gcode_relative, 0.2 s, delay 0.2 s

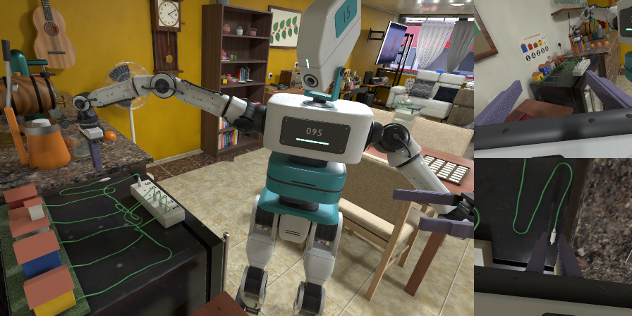R 209 -800 81, -2 1 -100, -50 -87 0, 21. L 422 213 291, 7 -100 -7, -99 -6 -15, 128. Base. Camera 962 -28 590, -88 -23 -42, -28 96 7

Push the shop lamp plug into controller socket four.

T1 G91 G1 X-6.4 Y2.0 Z-25.0 A1.7 B2.4 C0.0 S20.7
